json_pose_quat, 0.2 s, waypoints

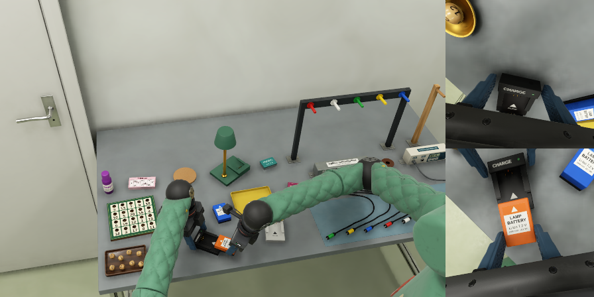R 659 -8 46, 32 13 -94, 37 -93 0, 47. L 779 37 21, -26 -10 -96, 37 -93 0, 77. Camera 90 667 1341, 49 -53 -70, -72 -69 2
{"right": {"position": [0.659, -0.008, 0.046], "rotation": [0.033, -0.967, -0.184, -0.171], "gripper": 0.047}, "left": {"position": [0.779, 0.037, 0.021], "rotation": [0.025, 0.973, 0.185, -0.137], "gripper": 0.077}}

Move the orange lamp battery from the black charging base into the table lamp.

{"right": {"position": [0.659, -0.008, 0.056], "rotation": [0.033, -0.967, -0.184, -0.172], "gripper": 0.037}, "left": {"position": [0.778, 0.038, 0.021], "rotation": [0.026, 0.973, 0.186, -0.136], "gripper": 0.088}}
